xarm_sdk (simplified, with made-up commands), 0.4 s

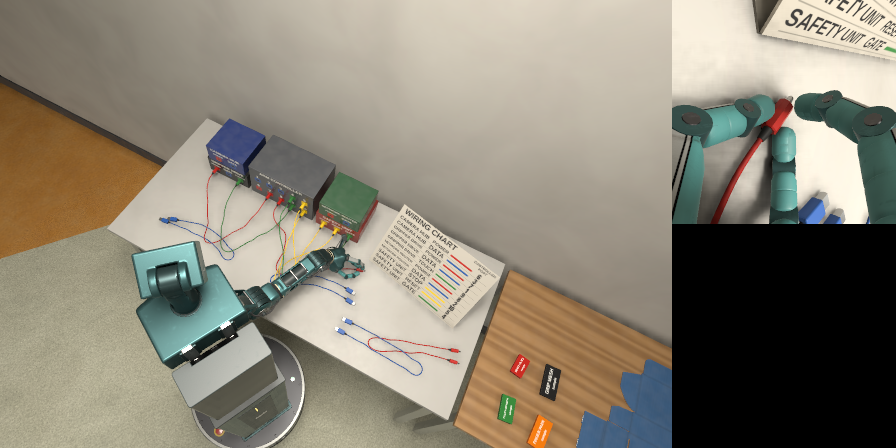R 52 -595 820, -55 -62 -56, -83 37 41, 18, tips 0 -17 152, 15 9 153, -15 9 152. Base. Camera -364 -35 2449, 34 -33 -88, -58 -81 8
arm.set_servo_cartesian([52.3, -595.2, 819.6, 143.6, -45.8, -85.9])
arm.set_gripper_position(105)
arm.move_thumb(0.0, -16.8, 152.2)
arm.move_index(15.4, 8.9, 152.9)
arm.move_middle(-15.3, 8.8, 152.3)
base.move(0.0, 0.0, 0.0)

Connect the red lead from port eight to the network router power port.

arm.set_servo_cartesian([51.6, -594.9, 815.4, 143.7, -45.6, -85.9])
arm.set_gripper_position(15)
arm.move_thumb(0.0, -9.8, 149.2)
arm.move_index(5.5, 3.0, 147.7)
arm.move_middle(-5.9, 3.5, 147.8)
